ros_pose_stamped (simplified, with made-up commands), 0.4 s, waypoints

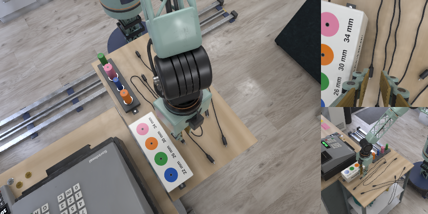R 950 -217 76, 14 -1 -99, -12 99 -2, 27. Camera 1031 -327 705, -30 14 -94, 54 84 -4
pose: {position: {x: 0.9496, y: -0.2166, z: 0.0756}, orientation: {x: -0.062, y: 0.996, z: -0.008, w: 0.069}}
gripper: {position: 0.0269}

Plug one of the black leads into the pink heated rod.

pose: {position: {x: 0.9531, y: -0.2215, z: 0.0231}, orientation: {x: -0.063, y: 0.996, z: -0.017, w: 0.066}}
